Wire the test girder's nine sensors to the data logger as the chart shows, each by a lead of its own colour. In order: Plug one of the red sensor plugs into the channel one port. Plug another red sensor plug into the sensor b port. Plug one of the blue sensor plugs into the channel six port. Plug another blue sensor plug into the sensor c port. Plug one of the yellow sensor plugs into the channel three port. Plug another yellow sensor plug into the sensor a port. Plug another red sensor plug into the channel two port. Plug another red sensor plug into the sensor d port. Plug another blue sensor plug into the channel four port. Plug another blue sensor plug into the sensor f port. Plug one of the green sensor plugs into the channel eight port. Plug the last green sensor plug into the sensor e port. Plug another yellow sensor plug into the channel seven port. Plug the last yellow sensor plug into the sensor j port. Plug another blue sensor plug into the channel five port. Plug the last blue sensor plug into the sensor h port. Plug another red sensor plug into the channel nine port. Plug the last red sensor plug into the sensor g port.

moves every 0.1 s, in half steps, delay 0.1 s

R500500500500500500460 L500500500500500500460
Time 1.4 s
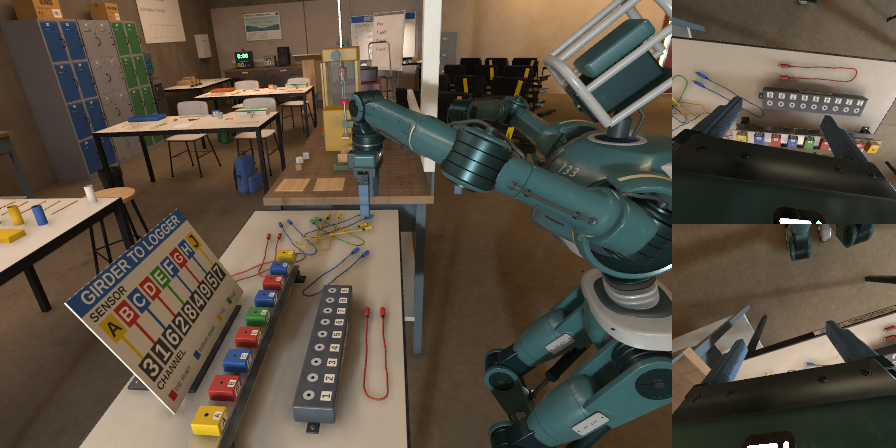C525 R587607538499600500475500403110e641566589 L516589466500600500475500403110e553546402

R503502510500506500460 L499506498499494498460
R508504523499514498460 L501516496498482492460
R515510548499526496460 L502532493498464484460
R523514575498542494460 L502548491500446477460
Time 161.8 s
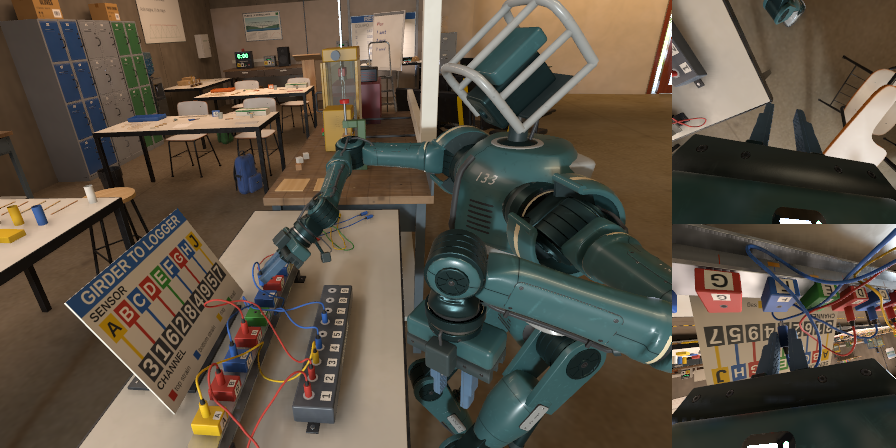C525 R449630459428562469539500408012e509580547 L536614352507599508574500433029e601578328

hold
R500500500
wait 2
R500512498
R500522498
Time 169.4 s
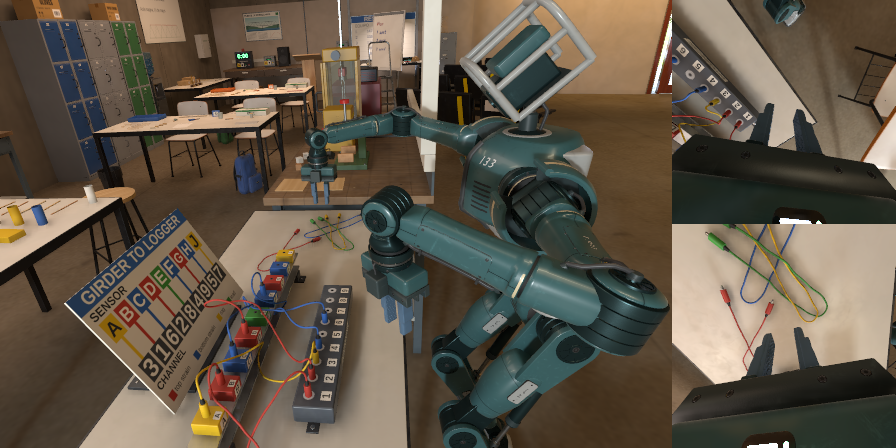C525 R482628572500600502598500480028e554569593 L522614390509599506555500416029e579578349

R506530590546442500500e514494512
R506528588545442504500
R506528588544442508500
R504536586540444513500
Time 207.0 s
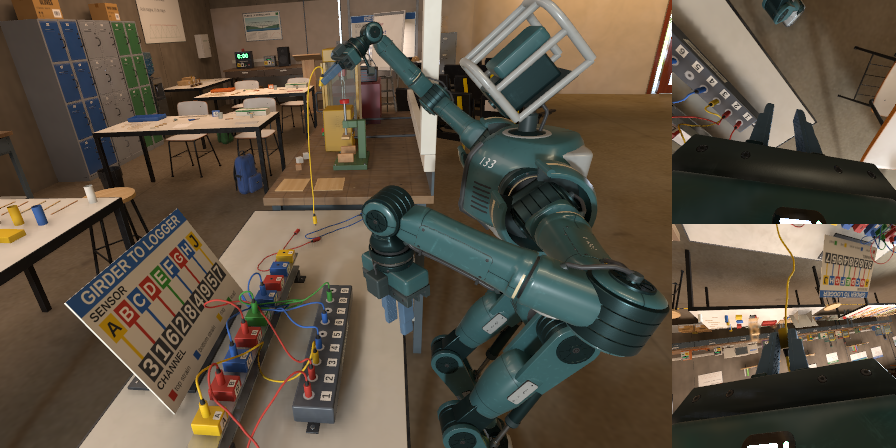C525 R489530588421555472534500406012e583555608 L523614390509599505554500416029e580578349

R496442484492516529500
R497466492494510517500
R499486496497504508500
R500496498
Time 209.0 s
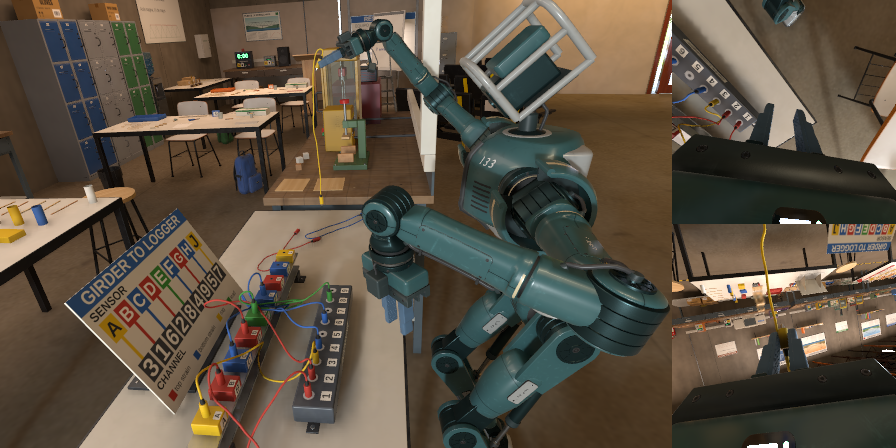C525 R488519585410537478524500403012e587555609 L523614390509599505554500416029e580578349

hold
hold
hold
hold
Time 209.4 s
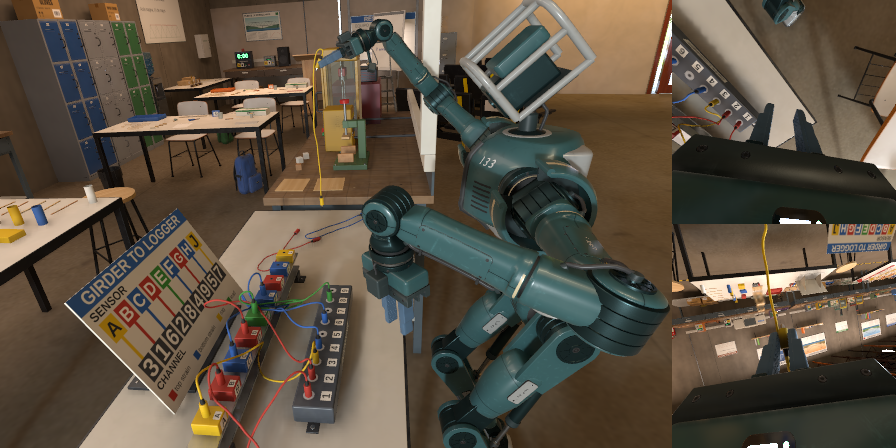C525 R488519585410537478524500403012e587555609 L523614390509599505554500416029e580578349

hold
hold
hold
hold
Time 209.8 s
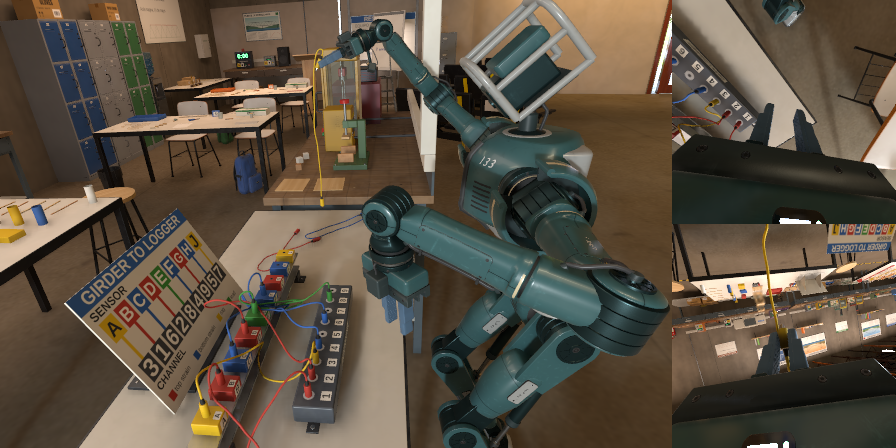C525 R488519585410537478524500403012e587555609 L523614390509599505554500416029e580578349

hold
hold
hold
hold
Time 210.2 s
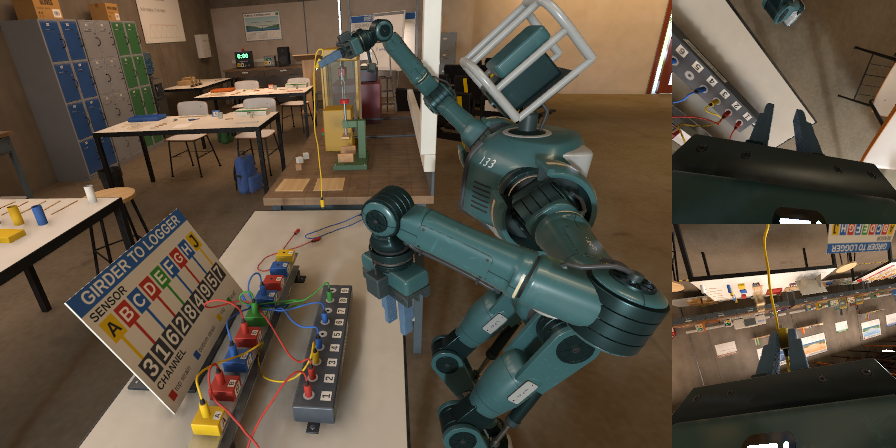C525 R488519585410537478524500403012e587555609 L523614390509599505554500416029e580578349

hold
hold
hold
hold
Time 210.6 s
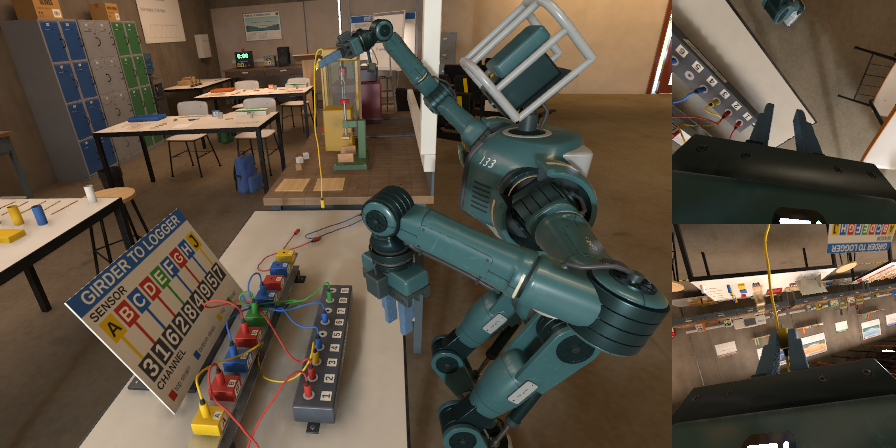C525 R488519585410537478524500403012e587555609 L523614390509599505554500416029e580578349

hold
hold
hold
hold
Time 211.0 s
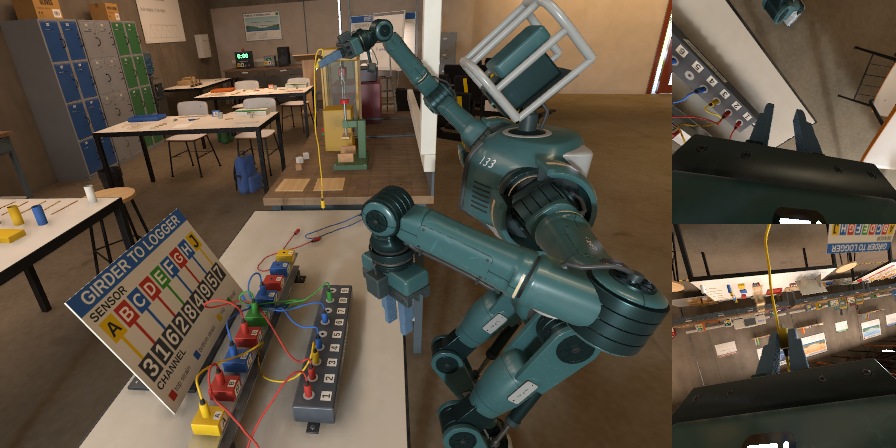C525 R488519585410537478524500403012e587555609 L523614390509599505554500416029e580578349

hold
hold
hold
hold
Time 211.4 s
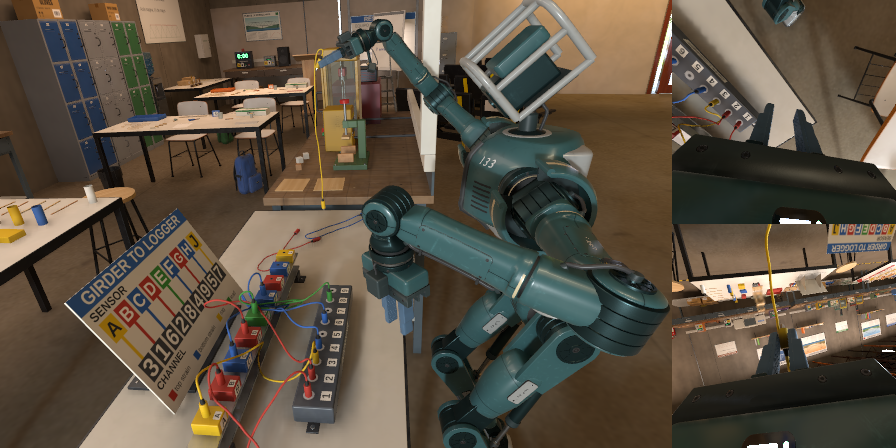C525 R488519585410537478524500403012e587555609 L523614390509599505554500416029e580578349

hold
hold
hold
hold
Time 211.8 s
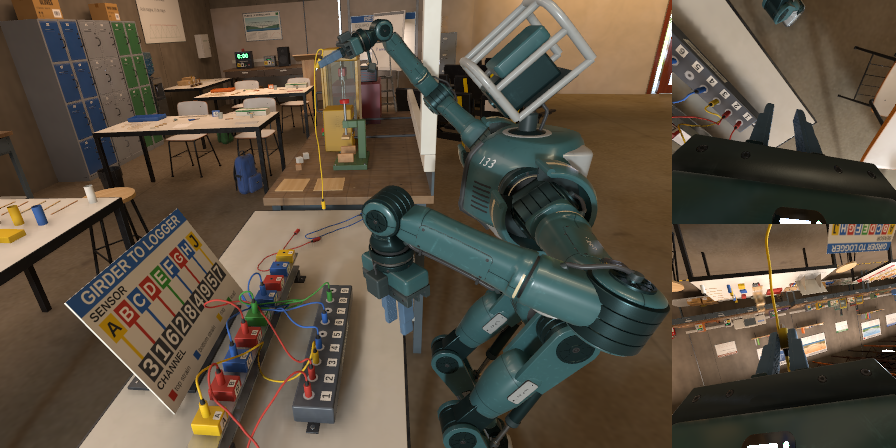C525 R488519585410537478524500403012e587555609 L523614390509599505554500416029e580578349

hold
hold
hold
hold
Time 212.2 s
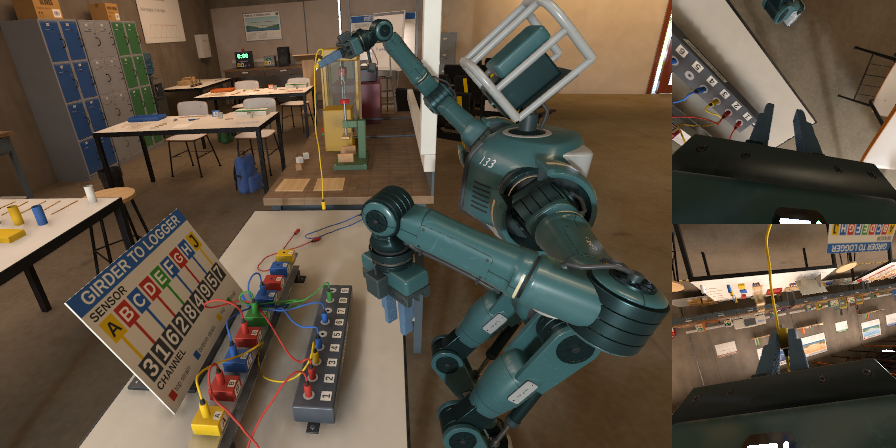C525 R488519585410537478524500403012e587555609 L523614390509599505554500416029e580578349

hold
hold
hold
R512510496500508500500
R527524490500516498500
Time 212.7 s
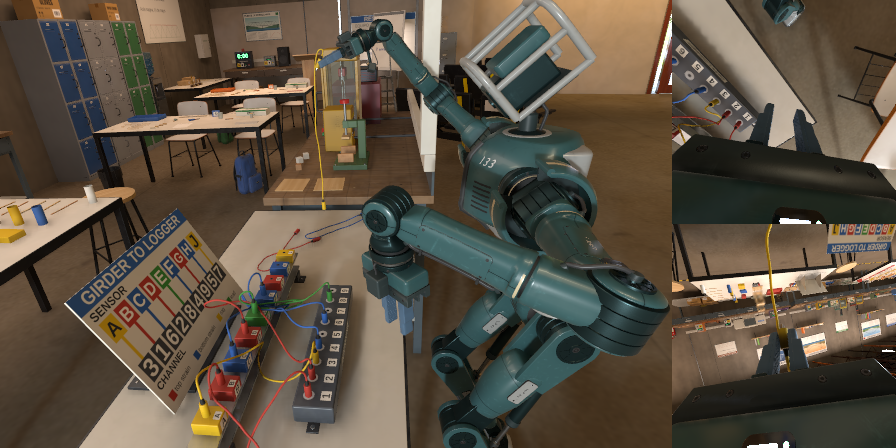C525 R489519585410537479523500403012e587555609 L522614390509599505554500416029e580578349

R548544483501526496500
R565562477501536496500
R575570472499542496500
R575572470499542494500
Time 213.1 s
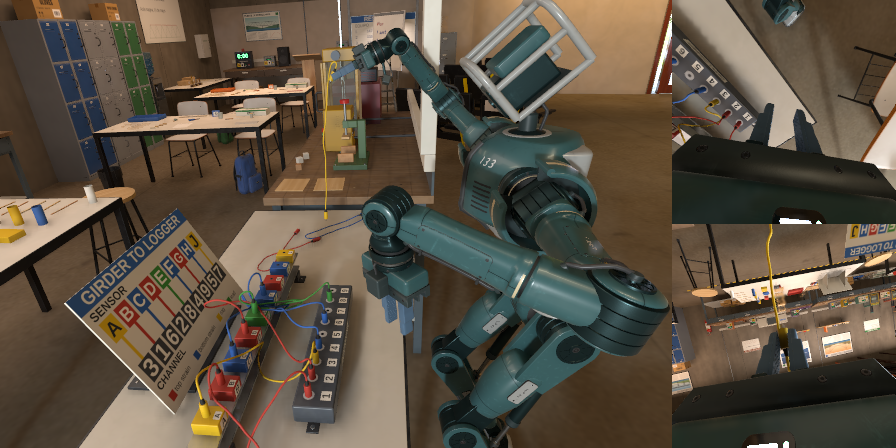C525 R500530581408539500500500400012e595560613 L523614390509599505554500416029e580578349

R567576461499538492500
R555580448499532490500e499486496
R537580432499522490500
R519576421497512490500
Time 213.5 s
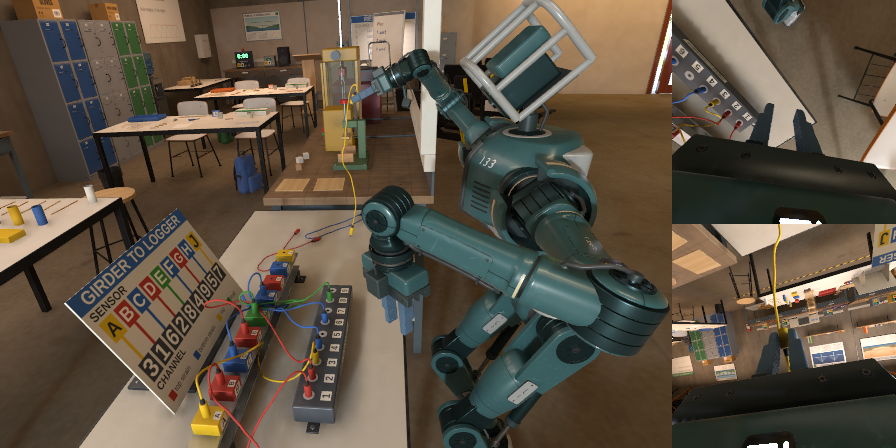C525 R513545573413543522475500403012e599561614 L523614390509599505554500416029e580578349

R498572413496502488500
R486566409496494488500
R479562404497490490500
R475558405497488490500e430468459
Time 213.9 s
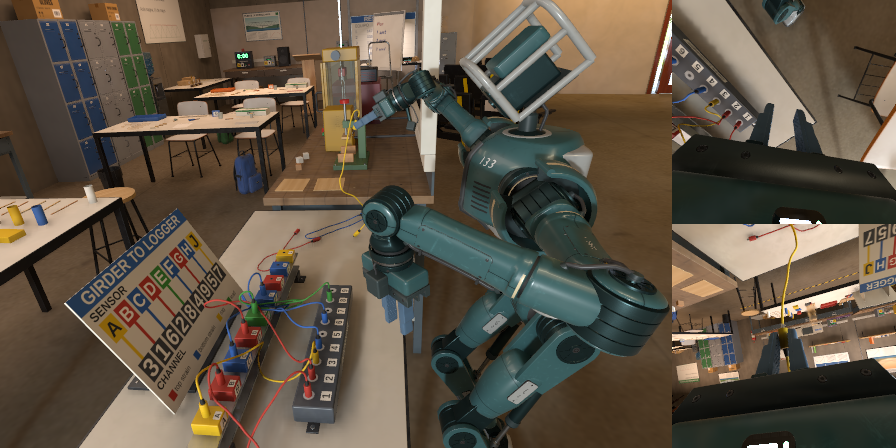C525 R513563552417551524473500404012e587554609 L522614390509599505554500416029e580578349

R475558405497486490500e429474453
R475560407497486490500e426482448
R475560407499488490500e424488444
R475558407499488490500e425494438
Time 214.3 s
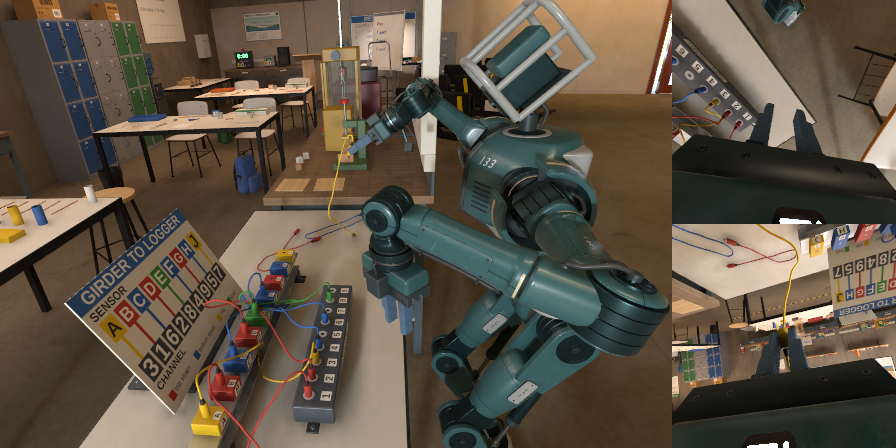C525 R508576531420557515482500402012e570548598 L523614390509599505554500416029e580578349

R475560407499486490500e431500435
R475558407497486492500
R475558407497488490500
R475558407499488490500
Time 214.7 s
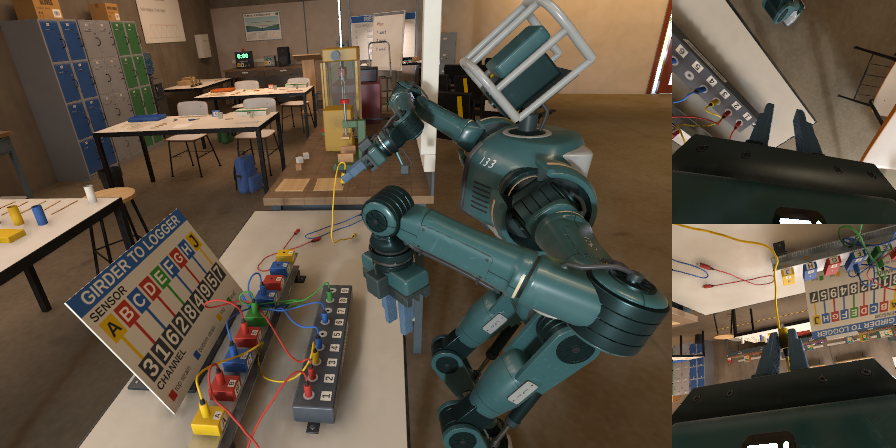C525 R502590510423563507491500400012e554548583 L523614390509599505554500416029e580578349

R475558407501486492500e447520424
R475560407499486492500e455522423
R475560407499488490500e459528423
R473558407501488490500e463532422
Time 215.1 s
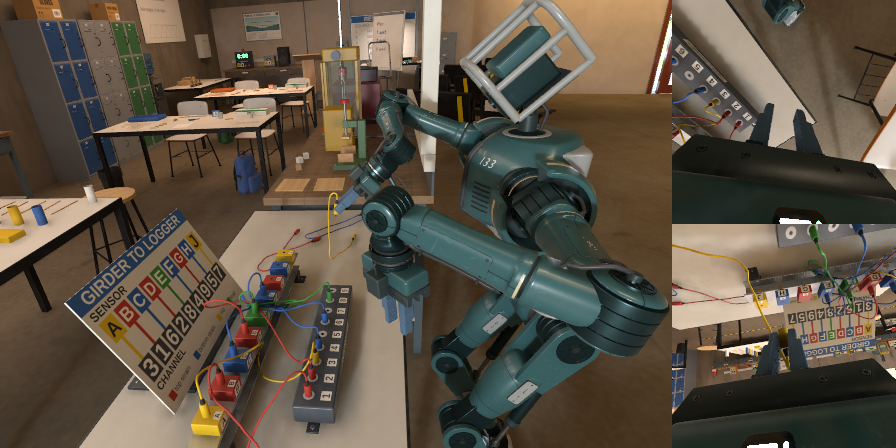C525 R497601492427568501499500400012e542553566 L523614390509599505554500416029e580578349

R473560409501486490500e469534421
R476564412499486492500
R479572420499488492500
R480582430501490494500
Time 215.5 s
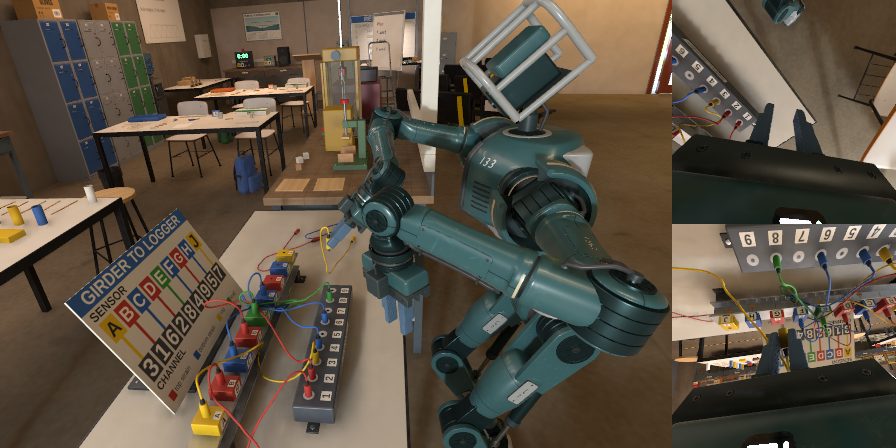C525 R491617469433574494509500400012e534561549 L523614390509599505554500416029e580578349

R485596448501492496500e489556447
R489602465e493558463
R494590485500498498500e496550474
R498570498
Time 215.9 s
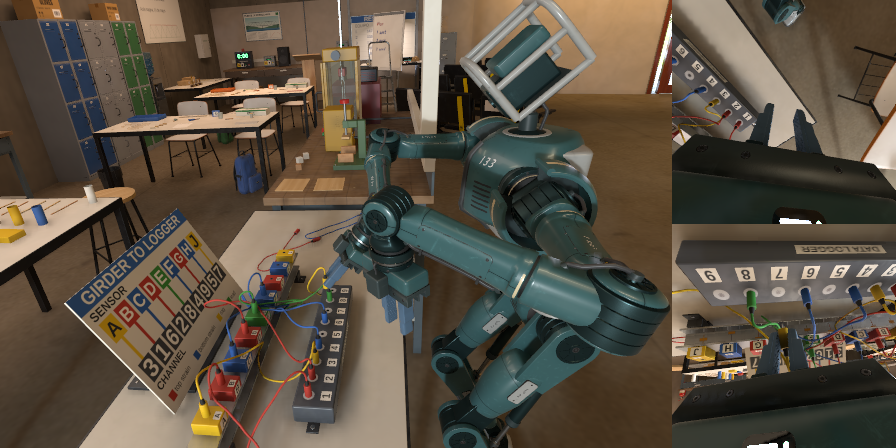C525 R488638459436577492514500401012e532574536 L522614390509599505554500416029e580578349

R498542502
R500518502
hold
hold
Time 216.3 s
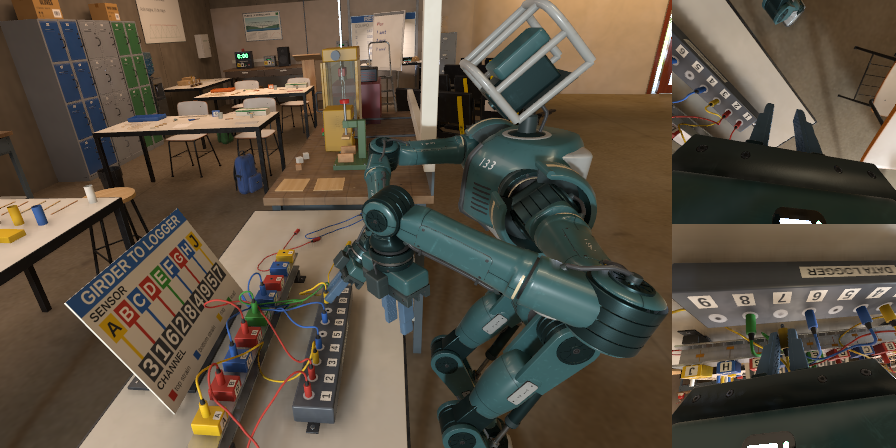C525 R488646459437577491514500401012e531580535 L522614390509599505554500416029e579578349

hold
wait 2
R498510500
R498520500
R500520498
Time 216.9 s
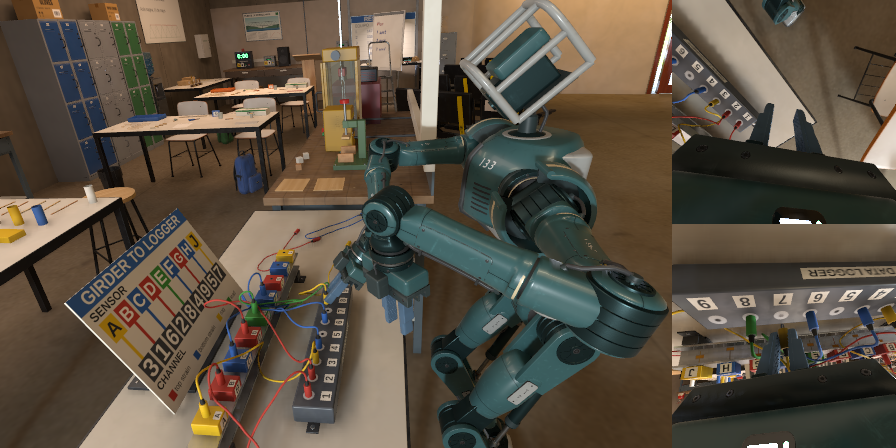C525 R488647459437577491514500401012e531580535 L523614390509599505554500416029e579578349

R502514500
R502512500
R500516500
R500520502
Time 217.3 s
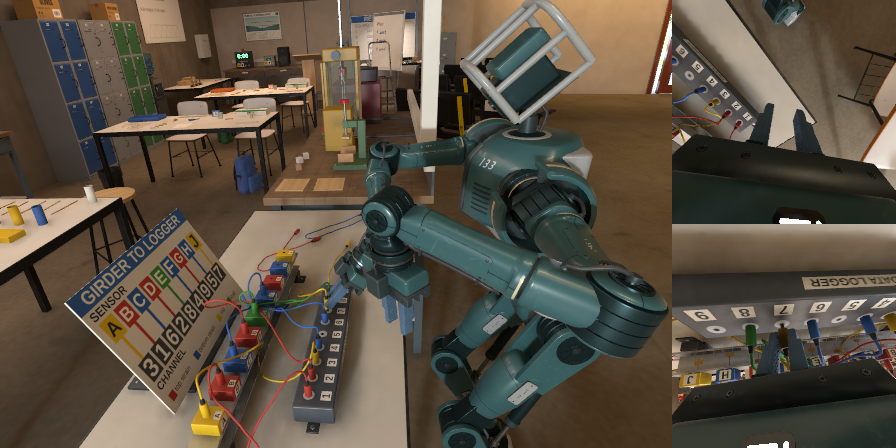C525 R488650459436577491514500401012e531582534 L523614390509599505554500416029e579578349

R502526502
R502530502
R502530502
R502524502
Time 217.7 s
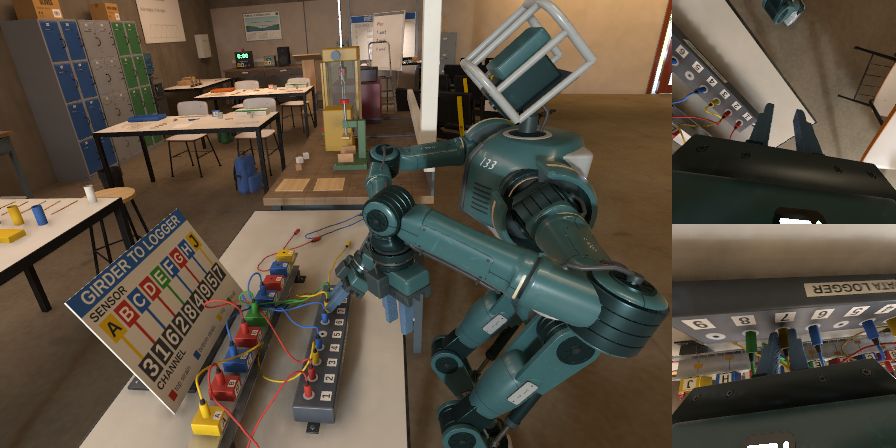C525 R488653459435575491514500401012e532585534 L523614390509599505554500416029e579578349

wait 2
R500516502
R500508500e502494498
R500504500 Le502496500
R500500500
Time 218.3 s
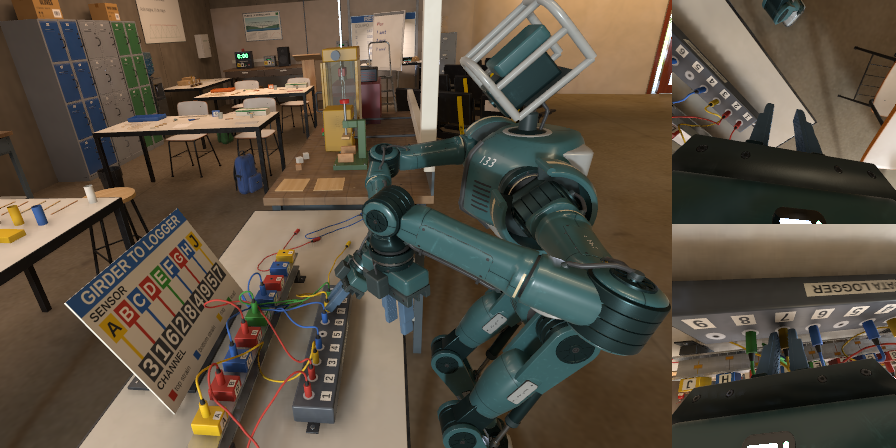C525 R488653459436576491514500401012e532584534 L522613390509599505554500416029e580577349

hold
hold
hold
hold
R500498500500500500516
